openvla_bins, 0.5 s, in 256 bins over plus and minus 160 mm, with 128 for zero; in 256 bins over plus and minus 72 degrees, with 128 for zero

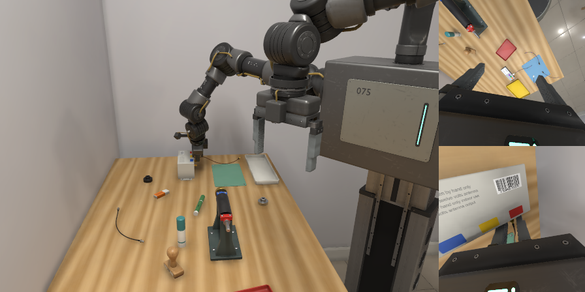R -99 48 1506, -4 60 80, -7 -80 59, 19. L 124 18 648, 0 93 36, 71 25 -66, 110. Base. Camera 635, 0 -93 -36

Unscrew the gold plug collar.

127 126 132 56 130 123 30 128 128 128 128 128 128 255 128 128 128
